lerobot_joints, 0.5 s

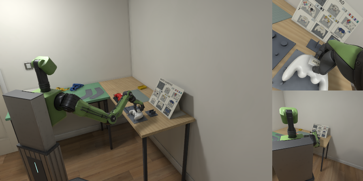R joints 39 27 76 -85 36, 631 -431 65, 2 0 -100, 68 -73 2, 27, tips 15 25 124, 23 65 126, 6 67 124, -10 43 56. Torso joints 658. Base. Camera -771 -984 892, 86 35 -38, 36 -93 -4
{"j1.pos": 38.7, "j2.pos": 26.6, "j3.pos": 75.8, "j4.pos": -85.1, "j5.pos": 35.7, "grip.pos": 28, "thumb_x.pos": 15.1, "thumb_y.pos": 24.6, "thumb_z.pos": 123.9, "index_x.pos": 23.5, "index_y.pos": 65.5, "index_z.pos": 125.9, "middle_x.pos": 6.1, "middle_y.pos": 66.9, "middle_z.pos": 124.1, "ring_x.pos": -10.1, "ring_y.pos": 42.9, "ring_z.pos": 55.7, "t1.pos": 657.8, "forward.pos": 0.0, "left.pos": 0.0, "turn_left.pos": 0.0}

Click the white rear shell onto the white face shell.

{"j1.pos": 38.0, "j2.pos": 26.0, "j3.pos": 72.6, "j4.pos": -81.9, "j5.pos": 35.6, "grip.pos": 12, "thumb_x.pos": 17.5, "thumb_y.pos": 45.6, "thumb_z.pos": 118.5, "index_x.pos": 22.4, "index_y.pos": 52.5, "index_z.pos": 121.9, "middle_x.pos": 5.9, "middle_y.pos": 60.1, "middle_z.pos": 121.8, "ring_x.pos": -10.0, "ring_y.pos": 42.9, "ring_z.pos": 55.7, "t1.pos": 656.7, "forward.pos": 0.1, "left.pos": 0.0, "turn_left.pos": 0.0}
